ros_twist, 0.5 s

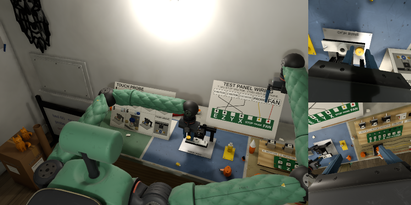R 637 -717 365, 0 0 -100, -12 -99 0, 110. L 572 -294 92, 0 0 -100, 24 97 0, 33. Base. Camera -412 -417 1078, 76 25 -60, 27 -96 -5

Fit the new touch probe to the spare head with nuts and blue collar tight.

right_twist: {linear: {x: 0.000, y: 0.000, z: 0.000}, angular: {x: 0.00, y: 0.00, z: 0.00}}
right_gripper: {position: 0.110}
left_twist: {linear: {x: 0.000, y: 0.002, z: 0.042}, angular: {x: 0.00, y: 0.00, z: 0.01}}
left_gripper: {position: 0.033}
cmd_vel: {linear: {x: 0.000, y: 0.000}, angular: {z: 0.000}}
